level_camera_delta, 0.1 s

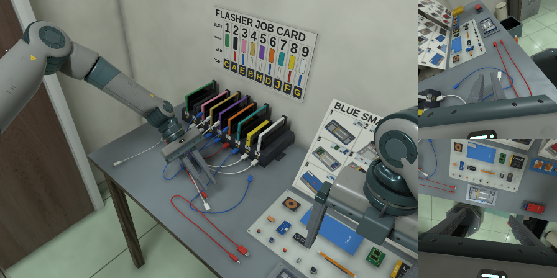R 222 468 249, 0 100 0, 77 0 -64, 128. L -9 694 624, 56 65 -51, -78 20 -60, 21. Base. Camera 756, -1 64 77, 100 1 0

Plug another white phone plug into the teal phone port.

R500500500500500500500 L494514478491518512500 B500500500
